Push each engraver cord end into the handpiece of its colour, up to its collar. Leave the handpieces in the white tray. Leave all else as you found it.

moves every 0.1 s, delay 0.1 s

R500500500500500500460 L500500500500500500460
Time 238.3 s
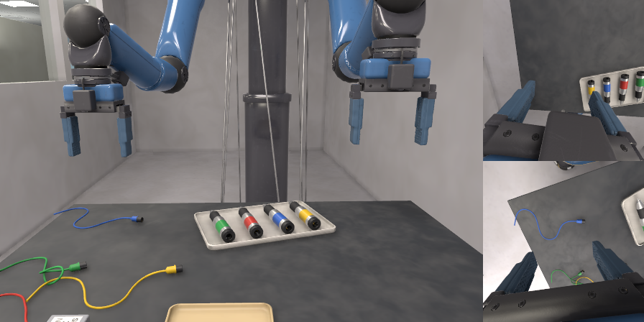C514 R432536425500600500600500490094e452498500 L560526402500600500400500510094e567492478

R505500494500497500460 L494501505499499500460
R512500485499493500460 L484502513498496501460
R517501476498484500500 L472505521497493502500
R521502470498474500500 L461508526496489503460
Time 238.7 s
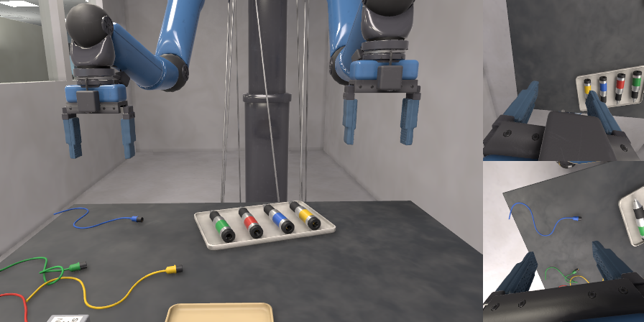C514 R436536419500600499600500503079e453496496 L553528407499600497400499504069e565496484

R522502467497467500460 L458508531495486504463
R521501468496463500460 L462506535494485505500
R521501470495461500468 L469504541494485505500
R521500472495460501500 L475502547495486505500
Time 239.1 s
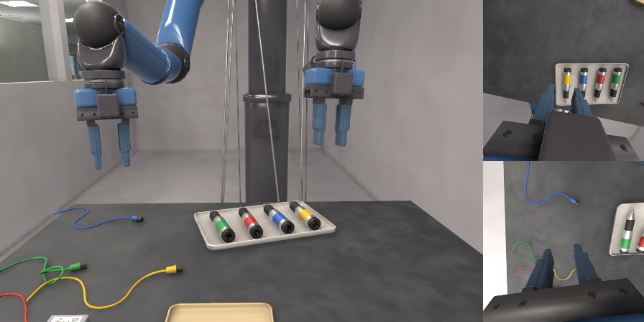C514 R446537405502600495584501554021e456490487 L537530422494599487402492482032e562504500

R521499474495460502500 L481501544496491504500
R522498475495460502500 L484501535498496502500
R523498476495460503500 L489502521
R524498476495460504500 L495501508
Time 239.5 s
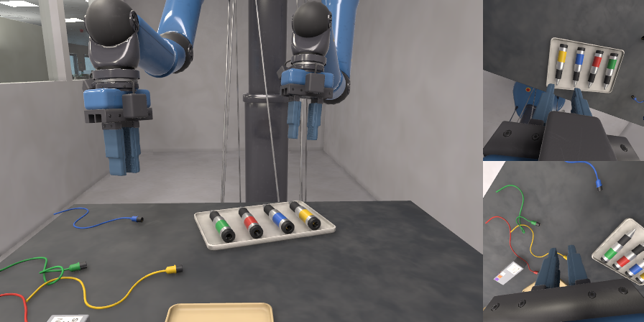C514 R455537394503599489537509592018e459484480 L530531438492598482404488474032e563508514

R525497475495462504500 L499501501501500500500
R528496474495463504500
R526496476496469503500
R521497480497478503500
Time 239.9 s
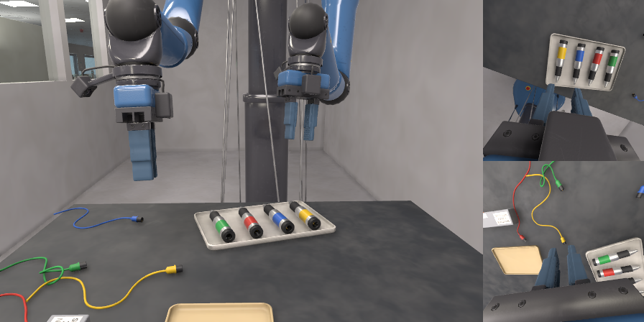C514 R468535382505599485480516597018e464476472 L529531438492598483404488474032e563508514

R513498487497487502500
R505499495
hold
hold
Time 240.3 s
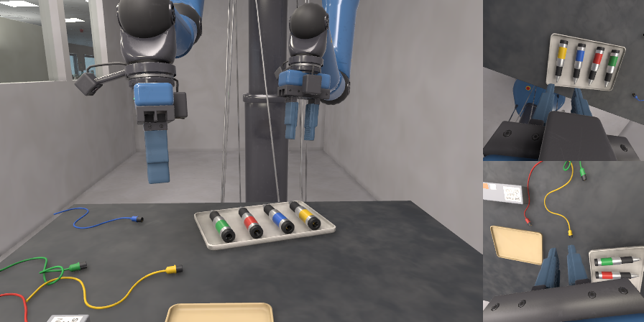C514 R470535379505598483472517594018e466472469 L530531438492598483404488474032e563508514

hold
hold
R500501500 L500502500
R500507500e500507499 L500507500e500508499
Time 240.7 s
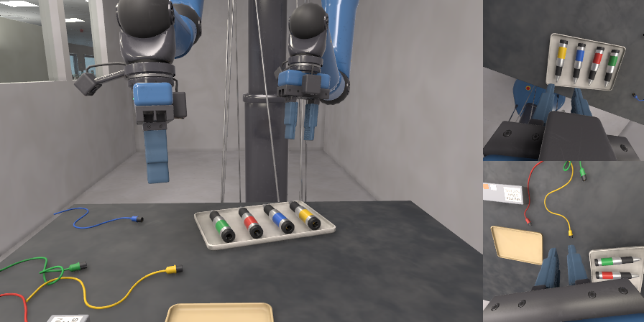C514 R470535379505598483472518594018e466472469 L529532438492598483404488474032e563508514

R500515500e500516499 L500515500e500516499
R500522500e500520500 L500521500e500521500
R500526500e500519499 L500525500e501521502
R500523500e500519499 L500524500e501520502
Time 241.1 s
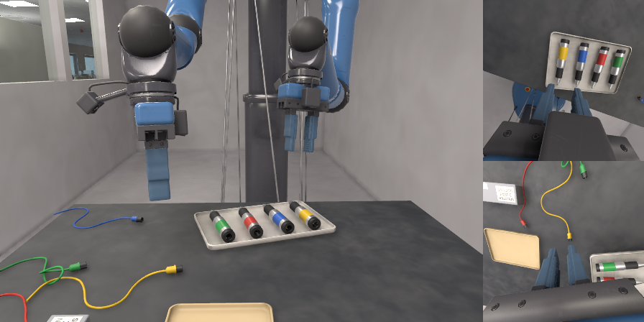C514 R470545379505598483472518594018e466480469 L529541438492598483404488474032e563516514

R500519500e500519500 L500520500e500520500
R500517500e500520500 L500518501e500520499
R500520501e500520500 L500519501e500520500
R500519501e500519500 L500519500e500520500
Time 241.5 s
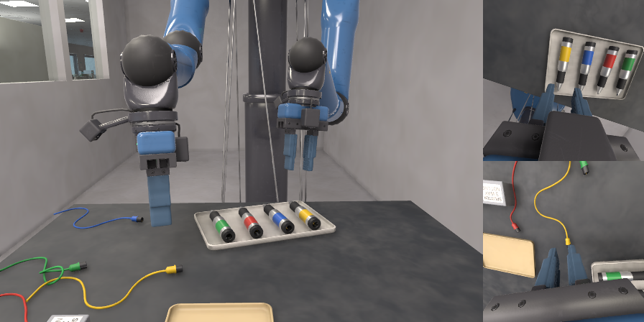C514 R470554379505598483472518594018e466488469 L529550438492598483404488474032e563525515

R500518500e500519500 L500518500e500519500
R500518500e500519499 L500518500e500519499
R500518500e500519500 L500517500e500520499
R500513500e500520500 L500513500e499520497
